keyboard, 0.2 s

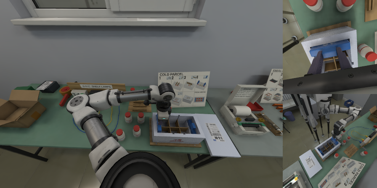R 110 502 296, 2 100 -1, 4 1 100, 36. Base. Camera 662, 0 70 72, 100 0 0

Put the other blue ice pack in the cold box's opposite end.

> f25 x6
